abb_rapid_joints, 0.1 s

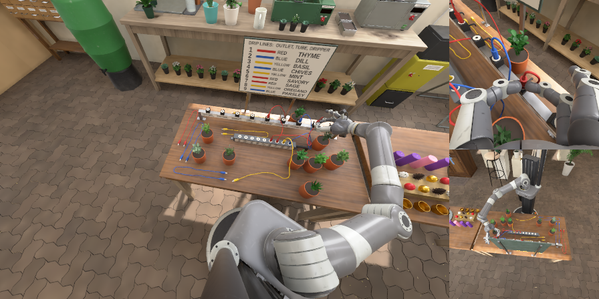R joints 46 107 101 67 133 -70 -133, 817 62 129, 31 75 -59, 93 -35 5, 5, tips 0 -17 159, 30 95 176, 0 12 162, -30 115 165. Torso joints 746. Base. Head 35 61. Camera -6 194 857, 40 28 -87, 57 -82 0
MoveAbsJ [45.7,107.5,101.4,67.2,133.1,-70.2,-133.4], vmax, fine, tool0;
g_MoveTo 5.4;
Set_thumb [0.0,-16.9,159.1];
Set_index [30.3,94.5,176.1];
Set_middle [0.0,11.8,161.8];
Set_ring [-30.3,115.4,164.6];
Set_torso [746.1];
Set_base [0.0,0.0,0.0];
Set_head [35.1,60.8];

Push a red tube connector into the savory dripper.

MoveAbsJ [48.3,107.3,99.5,72.4,128.5,-64.1,-129.0], vmax, fine, tool0;
g_MoveTo 0.0;
Set_thumb [0.0,-0.5,148.6];
Set_index [30.3,94.6,176.1];
Set_middle [0.0,-14.1,143.6];
Set_ring [-30.3,114.8,164.7];
Set_base [0.1,0.0,0.0];
